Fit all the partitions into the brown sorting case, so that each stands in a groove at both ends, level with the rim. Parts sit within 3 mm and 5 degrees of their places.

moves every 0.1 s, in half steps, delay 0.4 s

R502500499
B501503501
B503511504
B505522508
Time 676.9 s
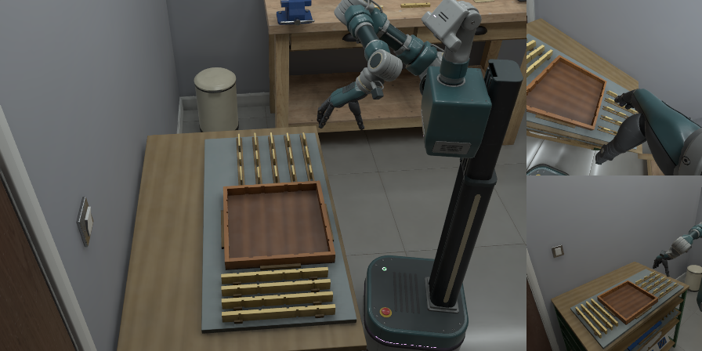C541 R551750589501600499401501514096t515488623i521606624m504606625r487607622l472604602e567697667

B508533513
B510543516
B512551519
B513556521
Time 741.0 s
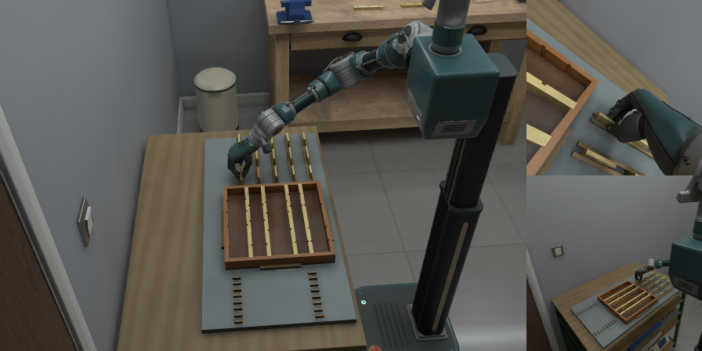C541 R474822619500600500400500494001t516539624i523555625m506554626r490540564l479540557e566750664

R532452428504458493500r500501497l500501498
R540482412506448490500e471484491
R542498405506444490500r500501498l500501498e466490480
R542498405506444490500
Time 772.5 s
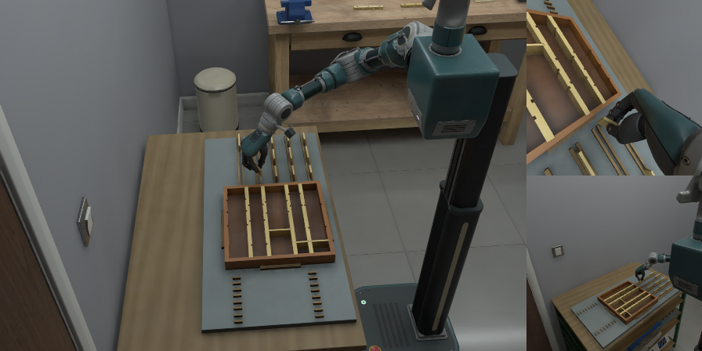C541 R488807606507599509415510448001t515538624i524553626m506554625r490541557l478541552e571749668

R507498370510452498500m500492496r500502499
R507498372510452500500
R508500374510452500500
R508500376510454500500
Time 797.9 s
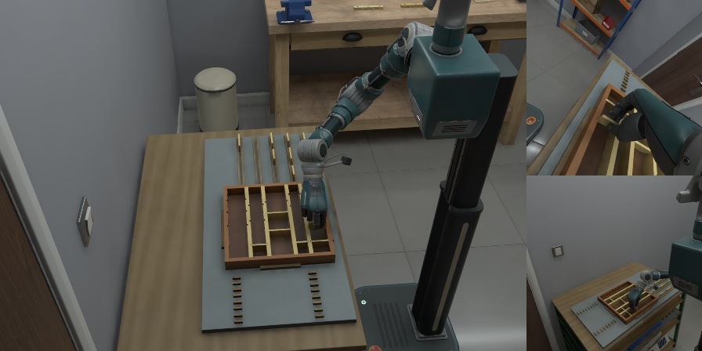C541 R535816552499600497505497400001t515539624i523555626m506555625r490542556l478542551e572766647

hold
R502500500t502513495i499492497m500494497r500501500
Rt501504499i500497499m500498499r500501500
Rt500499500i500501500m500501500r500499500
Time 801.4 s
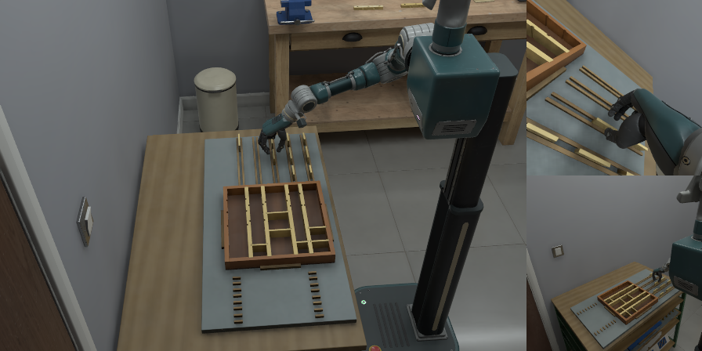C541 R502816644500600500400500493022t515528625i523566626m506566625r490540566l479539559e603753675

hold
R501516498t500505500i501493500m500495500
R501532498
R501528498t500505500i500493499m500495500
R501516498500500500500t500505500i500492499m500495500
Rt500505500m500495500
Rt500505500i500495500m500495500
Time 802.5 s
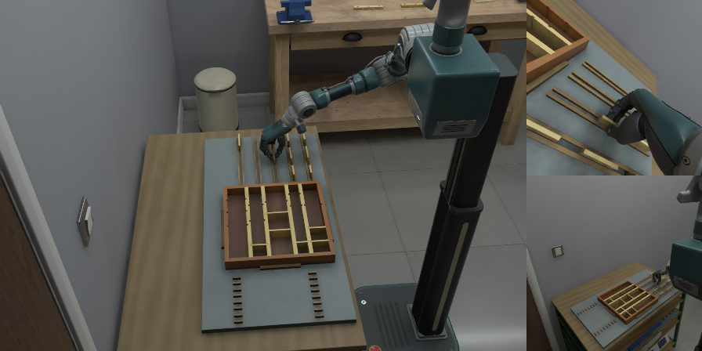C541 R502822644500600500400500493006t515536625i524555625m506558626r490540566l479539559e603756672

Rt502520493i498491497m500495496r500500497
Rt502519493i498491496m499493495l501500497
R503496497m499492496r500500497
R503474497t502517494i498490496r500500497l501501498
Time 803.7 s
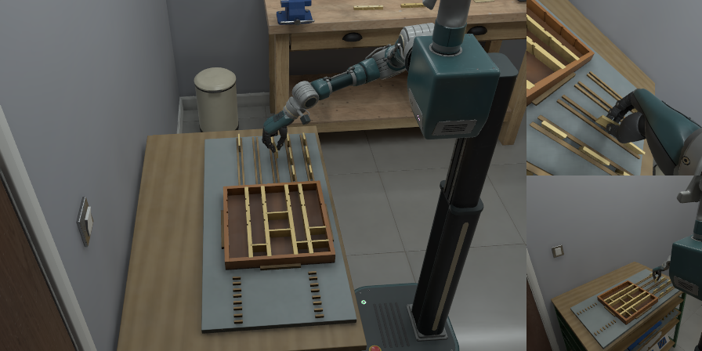C541 R505809639501600501402502483001t515538624i524553626m506554625r490540559l479540554e602749678

R544500404509444494500
R544500404509444494500r499501499
R542498405511444495500
R543498407512446497500
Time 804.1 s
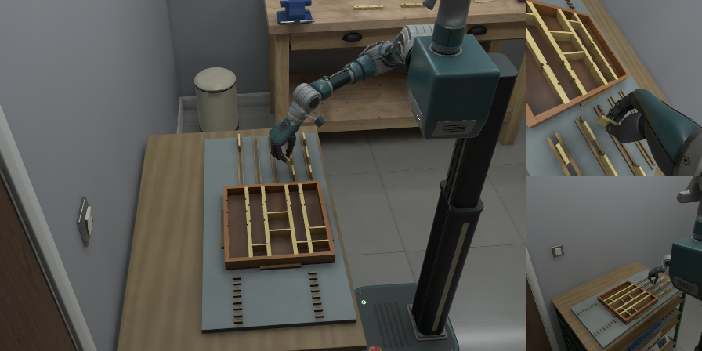C541 R513807620506599508416510446001t515538624i524553626m506554625r490541557l479541552e595748678

R545500406510446500500
R545500408510446500500
R542502413510448500500
R532510432508460500500
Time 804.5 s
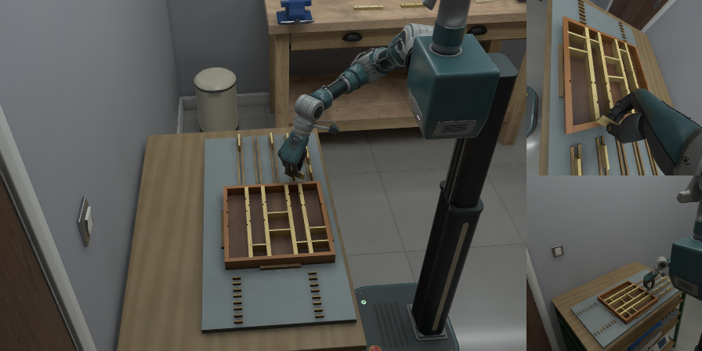C541 R522807601505598518447518417001t515538624i524553626m506554625r490542556l478541551e586753672

R522518455504474501500
R513514478502488500500
R504504493500496500500
hold
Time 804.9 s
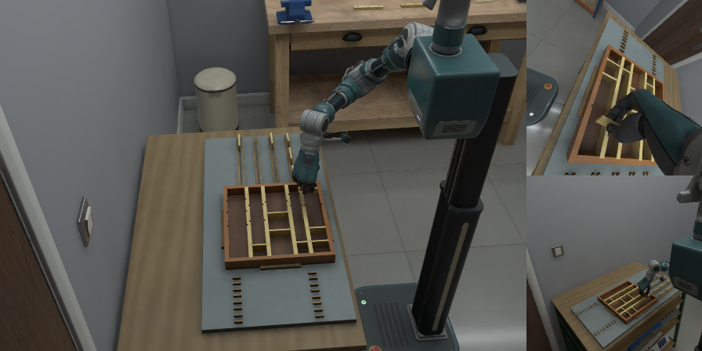C541 R531808582497596527484526405001t515538624i524553626m506554625r490542556l478541551e576759661

hold
hold
hold
hold
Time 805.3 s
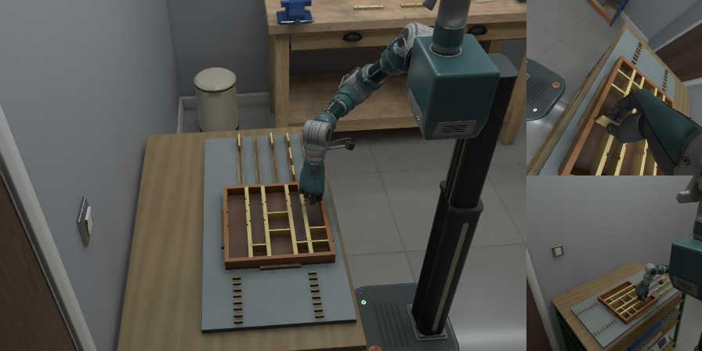C541 R533810576493596528496528404001t515538624i524553626m506554625r490542556l478541551e573761656

R502508500496506499500
R502516500493512498500
R505516497
R508508490498502499500e511508493
R506504490496500493500
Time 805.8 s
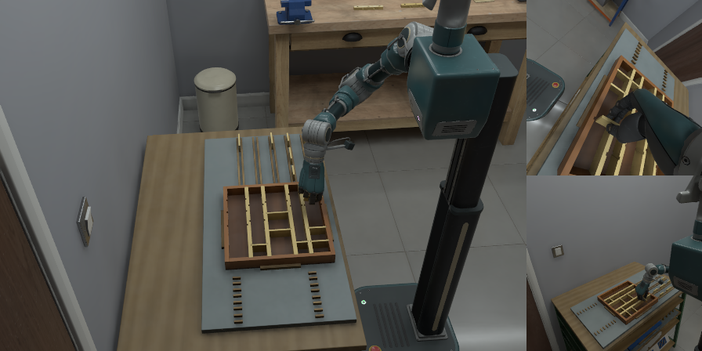C541 R533810576493596528495527404001t515538624i524553626m506554625r490542556l478541551e573761656

R503504497493498487500
R500502502486490487500
R501502504477482491500
R500504510466486496500
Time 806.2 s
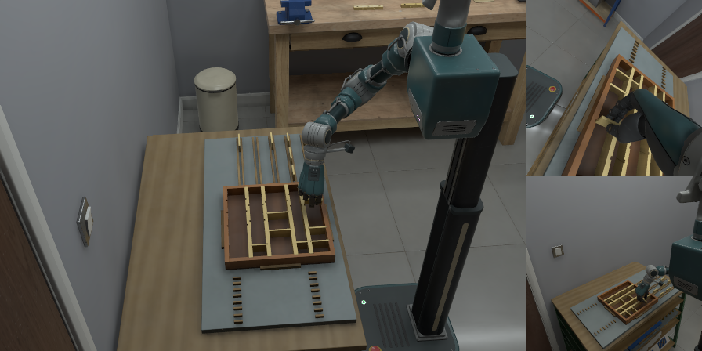C541 R534813575497597524491524403001t514538624i524553625m506555625r490542556l478541551e576763656

R500506516460494498500
R499504513473500500500
hold
hold
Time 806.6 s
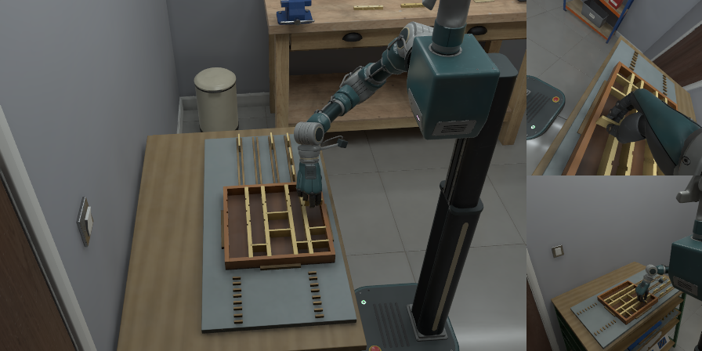C541 R533814575503599511501511401001t514538624i524553625m506555625r490542556l478541551e576761658

hold
R502514500
R502526500
R504530499
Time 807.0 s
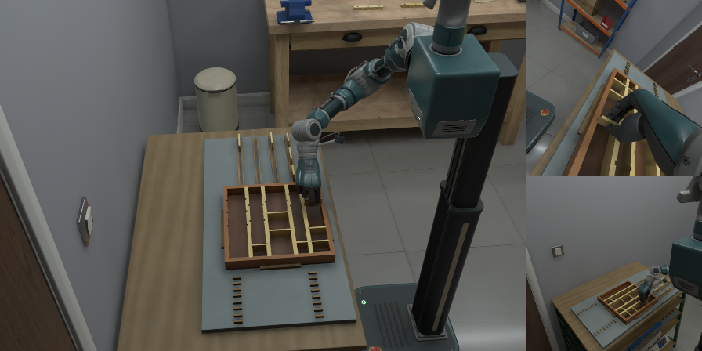C541 R533814577503600496501495400001t515538624i524553625m506554625r490542556l478541551e581759663

R502526500
R502516500500500500500
hold
R502502500
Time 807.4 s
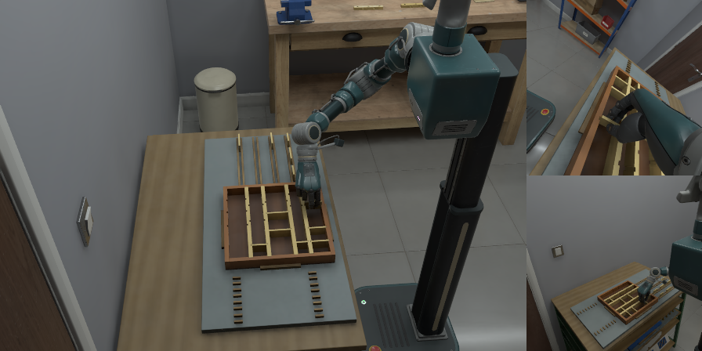C541 R533818577503600496501496400001t515538624i524553626m506554625r490542556l478541551e582760662

hold
Rt503513496i498492497m500494497r500501500
R502500500t501504499i499497499m500498499
Rt500499500i500501500m500501500r500499500
R502500500t500499500i500501500r500499500
Rt500498500i500502500m500502500
Rt500498500i500502500m500502500
Rt500495500i500508500m500506500r500500501l500499501
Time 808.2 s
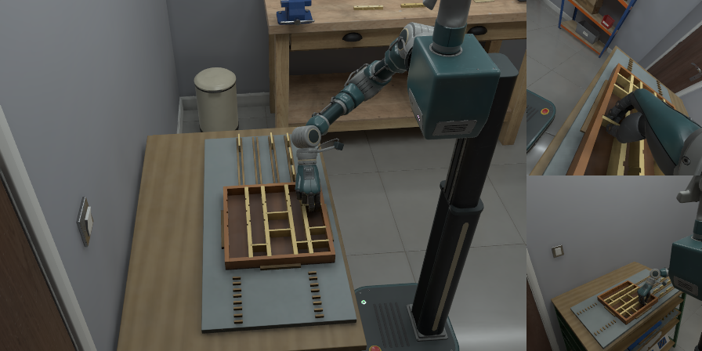C541 R533821577504600495501495400003t515537625i524554626m506555625r490542556l478541551e582761662

Rt500493500i500510500m500508500r500498503l501498503
Rm500507500r500499506l501498505
R502480500r500499504
R500456502500502500500r500500503
R490452533500516500500r500500502l500501503
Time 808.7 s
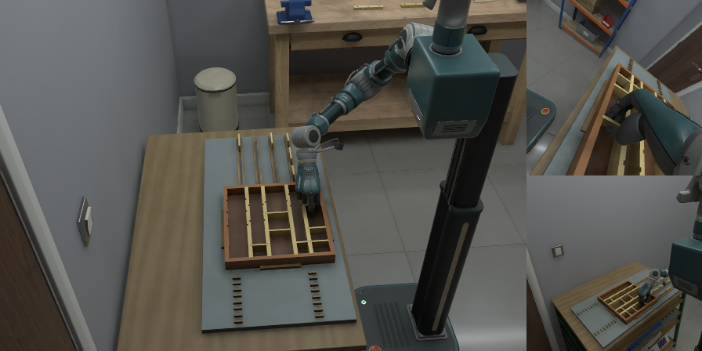C541 R533821577504600496501496400012t515533625i524560626m506560625r490542557l478541551e582761662

R477464572500536500500r500500502
R466480601500550502500r500500502l500500503
R462492611502554501500r500500502
R462500613502554500500r500500502
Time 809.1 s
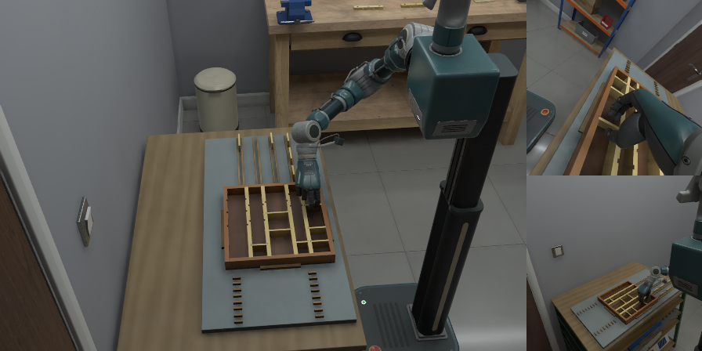C541 R533815578503600495500495400022t515528625i524566626m506565625r490540562l479539556e582759663

R462502611502556500500
R460500613502556500500
R460500613502554501500
R460500613504554501500
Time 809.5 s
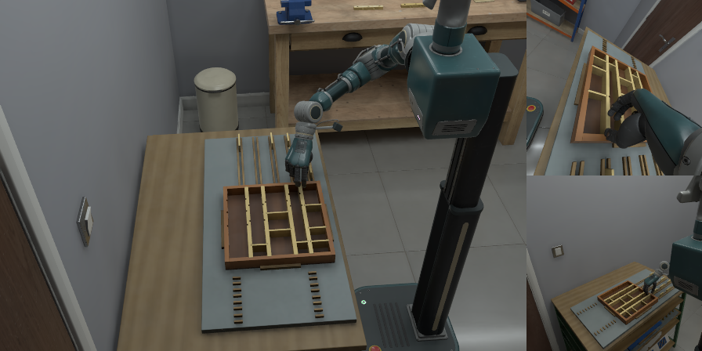C541 R525811600501600496464496407022t515528625i524566626m506565625r490540565l478539559e590750676

R462500613504556499500
R460500613502556500500e523488509
R462500611502556500500
R462500611504554499500
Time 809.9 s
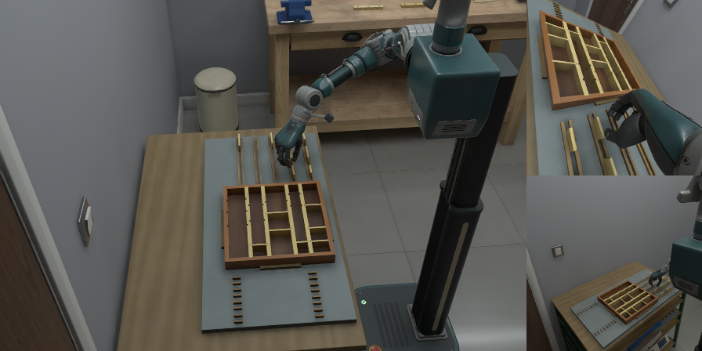C541 R516811625500600497429497430022t515528625i524566626m506565625r490540566l478539559e598740684

R461502609504554499500
R470514586502544500500
R481526556502528500500
R492524527502514500500
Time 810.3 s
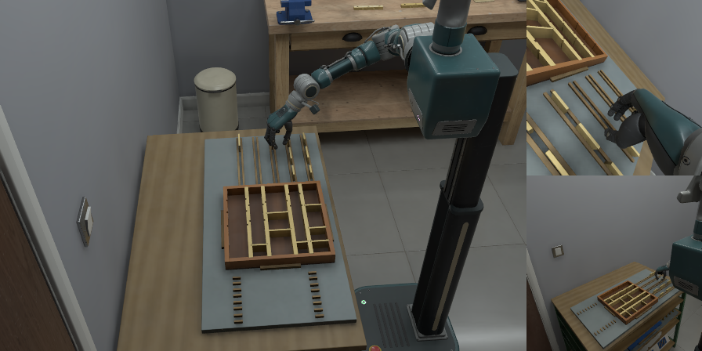C541 R507811650499600498406499465022t515528625i524566626m506565625r490540566l478539559e602737686

hold
hold
hold
hold
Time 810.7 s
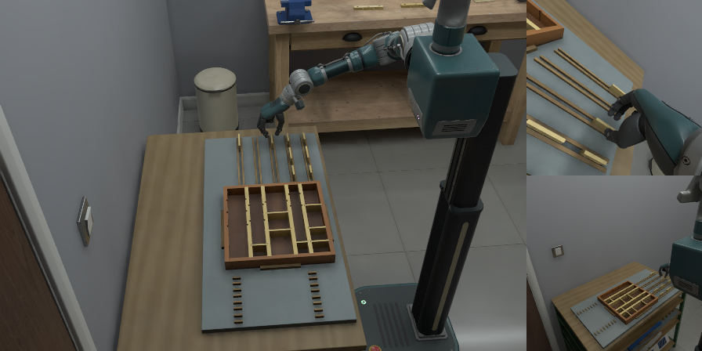C541 R501815667500600499400500492022t515528625i524566626m506565625r490540566l478539559e602741684

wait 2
R501516498500502500500t500506500i499493500m500495500
R503532497
R503530497t500506500i500493500m500495500
R501516498t500505500i500493500m500494500
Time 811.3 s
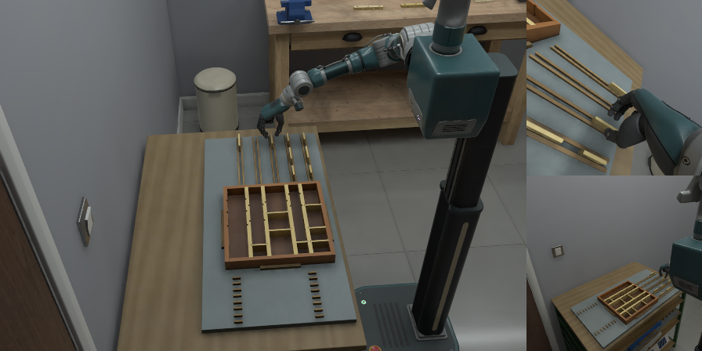C541 R501816667500600500400500493022t515528625i524566626m506565625r490540566l478539559e602742683

Rt500505500i500493500m500495500
Rt500505500i500493500m500494500
Rt500502500i500497499m500494500
Rt500503499i499496498m500499499
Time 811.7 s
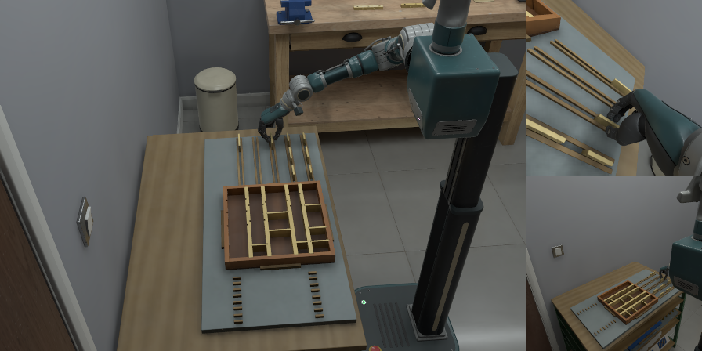C541 R501821667500600500400500494011t515534625i523559626m506561626r490540566l478539559e602745681

R503500497t501511497i498494498m500498498r500500499l500500499
Rt502518493i498491497m500496496r500500497l501500497
Rt502520492i498489496m499493496
Rm499492496r500500497
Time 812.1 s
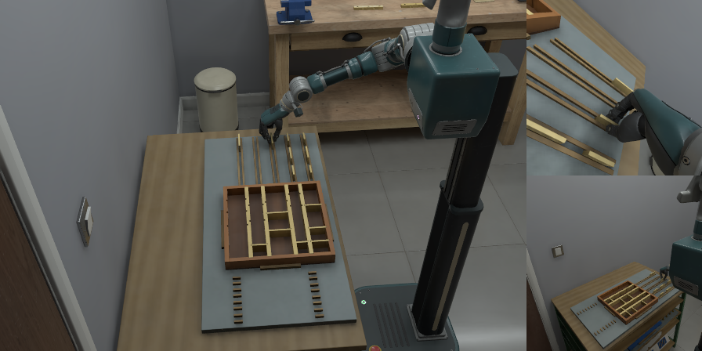C541 R501822667500600500400500494003t515536625i524554627m506555626r490540566l478539559e602745681

R501494498t502518493r500500497l501500498
R501474498l501500498
R502452493502498500500r500500497l500500498
R497434470501488498500l500500498
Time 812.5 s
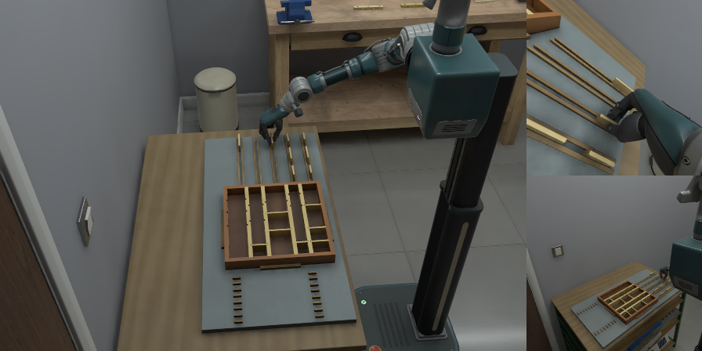C541 R501822667500600500400500494001t515538624i525554626m507555625r490540563l479539557e602746681

R487430441501478496500r500501497l500500498
R478454411503468495500
R474482389504460493500t503518493r500501498l500501498
R472496379504456493500
